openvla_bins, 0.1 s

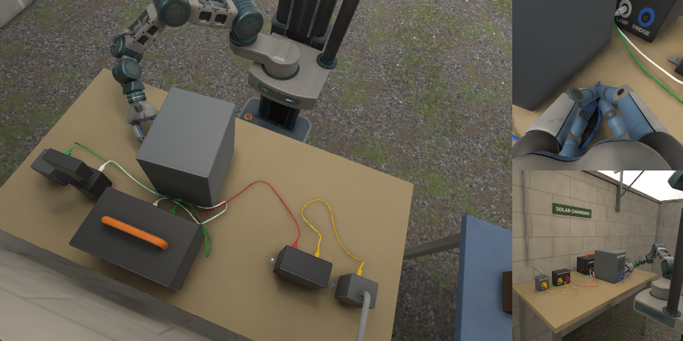R -356 -82 997, 27 93 23, -86 13 50, 3, tips 0 -7 160, 11 0 160, 0 15 156, -14 0 157. Base. Camera 922, 9 -42 -90

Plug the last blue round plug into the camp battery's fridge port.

129 126 124 128 128 128 0 128 128 128 128 128 128 128 129 129 127 128 129 128 128 128
